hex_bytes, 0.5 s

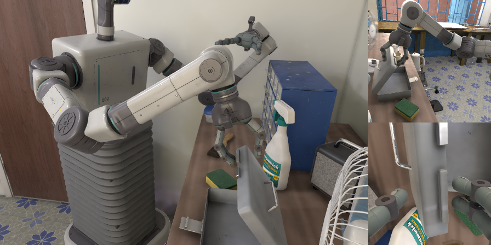R 147 362 596, 32 94 -14, -92 35 17, 47, tips 0 -32 146, 12 32 147, -12 32 147. L 190 168 1007, -48 7 -88, -88 -5 47, 126, tips 0 75 145, 12 -74 147, -12 -74 147. Camera 565, 0 42 91, 100 0 0

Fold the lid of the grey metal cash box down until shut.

7F9B619C1A7872B80F9F18008008008008008008007EB80280280280B800800800000800800800800800800800800800
